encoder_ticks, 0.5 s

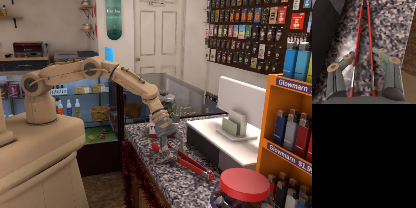R joints 74 67 55 -54 40 155, 119 -535 21, -24 -58 -78, -90 44 -5, 35, tips 0 -26 122, 10 23 123, -10 24 123. Torso joints 540. Camera -626 -807 423, 87 41 -28, 43 -90 1
2891,2805,2673,1429,2498,3811,35,0,-26,122,10,23,123,-10,24,123,540

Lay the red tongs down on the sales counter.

2890,2804,2675,1427,2497,3814,38,0,-27,122,10,25,123,-10,26,123,540
